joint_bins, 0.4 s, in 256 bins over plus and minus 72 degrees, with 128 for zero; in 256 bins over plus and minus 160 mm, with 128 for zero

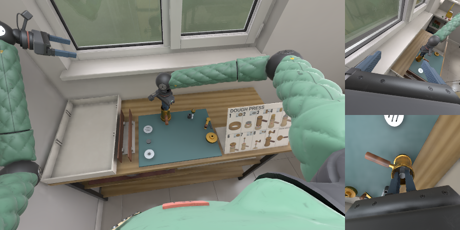R joints 71 38 -100 100 -109 72 -54, 730 -131 119, 0 0 -100, 87 50 0, 15. L joints 38 24 -4 96 -101 93 -43, 868 253 483, 28 -81 -51, -95 -31 -2, 110. Torso joints 920. Camera 139 -18 850, 58 -15 -80, -25 -97 0

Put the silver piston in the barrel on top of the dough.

128 128 128 127 128 128 128 70 128 128 128 128 128 128 128 255 128
